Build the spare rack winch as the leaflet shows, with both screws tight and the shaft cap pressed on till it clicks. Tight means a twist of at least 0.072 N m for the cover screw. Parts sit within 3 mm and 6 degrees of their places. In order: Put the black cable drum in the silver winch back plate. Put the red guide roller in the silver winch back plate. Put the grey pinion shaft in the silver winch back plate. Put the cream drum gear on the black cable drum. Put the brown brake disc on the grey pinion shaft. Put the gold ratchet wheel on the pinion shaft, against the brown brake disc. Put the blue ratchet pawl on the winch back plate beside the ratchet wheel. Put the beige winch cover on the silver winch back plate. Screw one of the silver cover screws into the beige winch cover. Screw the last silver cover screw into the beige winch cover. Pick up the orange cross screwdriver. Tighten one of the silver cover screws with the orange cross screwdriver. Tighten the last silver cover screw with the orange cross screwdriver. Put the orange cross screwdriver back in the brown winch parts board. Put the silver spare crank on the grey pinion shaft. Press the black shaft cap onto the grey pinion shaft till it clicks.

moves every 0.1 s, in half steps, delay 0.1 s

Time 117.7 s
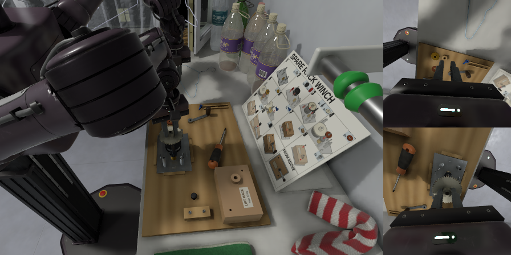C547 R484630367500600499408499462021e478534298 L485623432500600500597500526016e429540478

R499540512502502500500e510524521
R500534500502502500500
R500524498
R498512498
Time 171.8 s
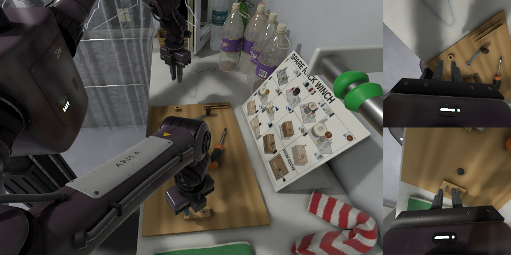C547 R500645309499600500583500556020e463544253 L486623432500600500582500442019e428531474

hold
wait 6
R498506500
R498514500
R496522499500502498500
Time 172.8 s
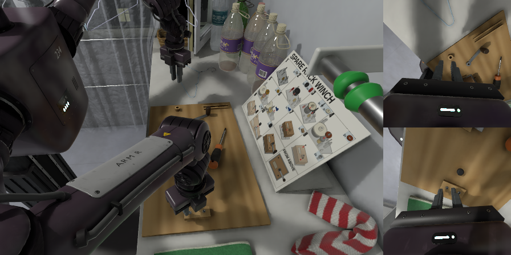C547 R499646310500600500583500556020e464544253 L486623432500600500582500442019e428531474

R498526500
R498520500
R498510500
hold
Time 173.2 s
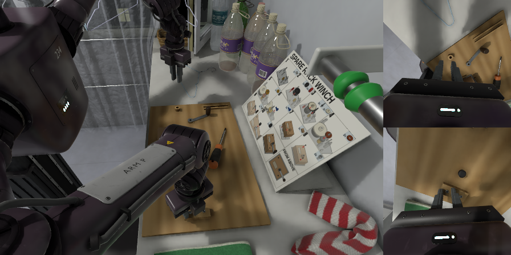C547 R499651310500600500583500555020e465547253 L486623432500600500582500442019e428531474

R498500500498500500480
hold
hold
hold
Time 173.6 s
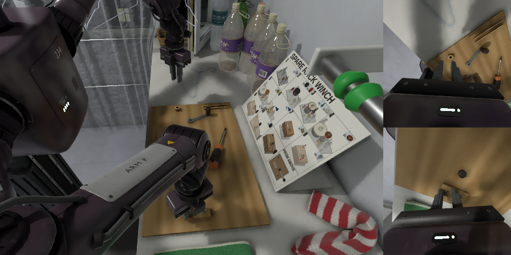C547 R499651310500600499583500555013e465547254 L486623432500600500582500442019e428531474

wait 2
R498498500
R498492500
R498480500
R498458500
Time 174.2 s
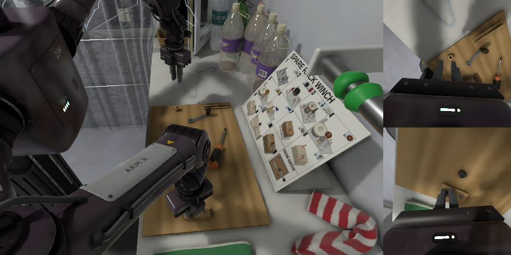C547 R499651310500600499583500555008e465547254 L486623432500600500582500442019e428531474

R495442503500498500500
R486444517500494500500
R480454537500488500500
R468472563500480500500
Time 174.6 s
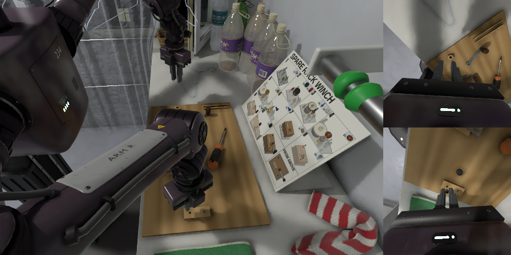C547 R498640311501600500582499557008e463542253 L486623432500600500582500442019e428531474

R455488584500474500500e535480557
R448498599500470500500e543480573
R446498605500468500500
R448500599502468502500
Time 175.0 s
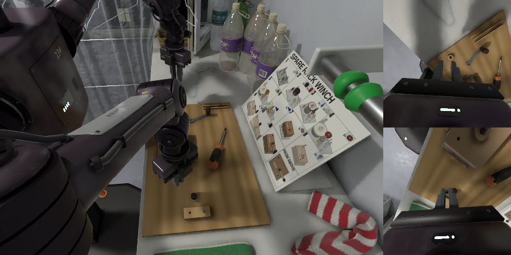C547 R490637329501600499570500571008e469538264 L486623432500600500582500442019e428531474

R453500586502472502500
R464498564502480500500
R475498542502486498500
R487500520
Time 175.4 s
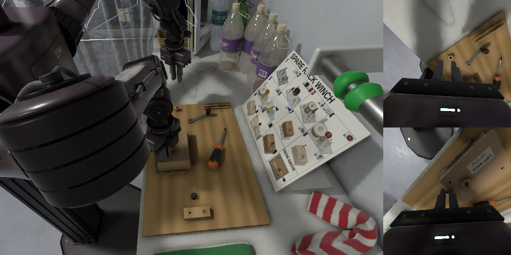C547 R480637348500600499554500584008e476536281 L486623432500600500582500442019e428531474

R495500505500498500500
hold
hold
hold
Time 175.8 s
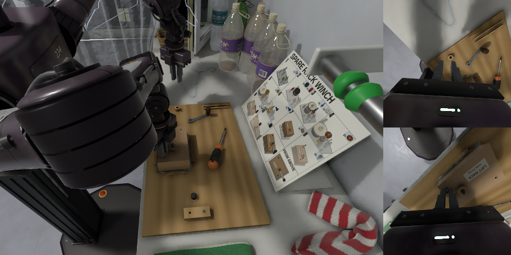C547 R478637351500600500551500586008e477536284 L486623432500600500581500442019e428531474

hold
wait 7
R499502496
R499504496
R498508498
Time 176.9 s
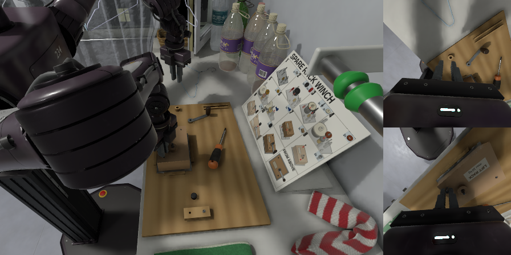C547 R478637351500600500551500586008e477537283 L486623432500600500582500442019e428531474

R498510498
R497510497
R497510497
R498510498
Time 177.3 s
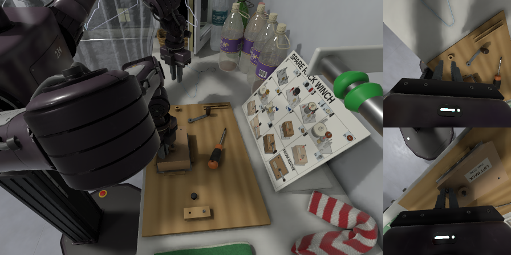C547 R478640351500600500551500586008e478538284 L486623432500600500582500442019e428531474

R498508498
R498508498
R498506498
R498502498
